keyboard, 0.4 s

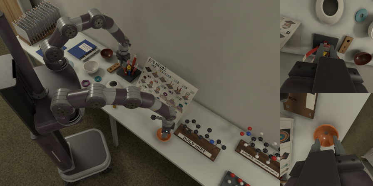R 202 1192 591, 0 100 0, -17 0 -99, 46. L -84 1118 1104, -4 100 -4, -80 -1 60, 21. Base. Camera 1275, 3 80 60, 100 -4 0

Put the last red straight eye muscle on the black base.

L> f8 s1 x8
